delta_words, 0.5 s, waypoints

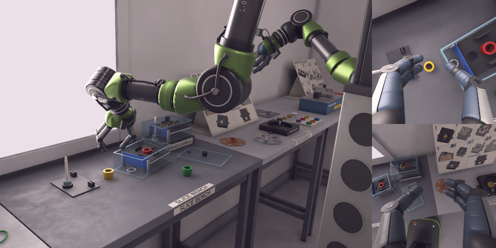R 245 147 1265, -46 74 50, 74 0 68, 43, tips 0 -31 146, 12 29 147, -12 29 147. L -214 373 991, -28 91 31, 89 12 45, 43, tips 0 31 146, 12 -29 147, -12 -29 147. Camera 478, 1 28 96, 100 -4 0

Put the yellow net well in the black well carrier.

R right 0 close 1t500500499i500500500m500500500 L left 11 down 42 near 18 tipaway 4 cw 11 tipleft 5 open 1t500500500i500500500m500500500
